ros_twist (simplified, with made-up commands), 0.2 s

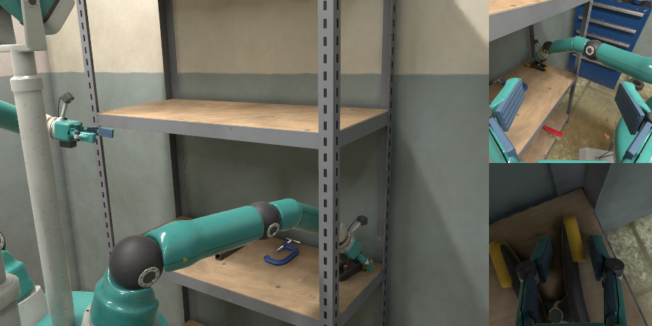R 698 -613 21, 50 -43 -75, -65 -76 0, 42. L 426 80 474, 8 -99 -15, -99 -9 8, 96. Camera -725 -668 717, 93 28 -25, 28 -96 -4

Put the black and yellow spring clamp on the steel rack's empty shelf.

right_twist: {linear: {x: 0.001, y: -0.005, z: 0.007}, angular: {x: 0.00, y: 0.00, z: 0.00}}
right_gripper: {position: 0.042}
left_twist: {linear: {x: 0.000, y: 0.000, z: 0.000}, angular: {x: 0.00, y: 0.00, z: 0.00}}
left_gripper: {position: 0.096}
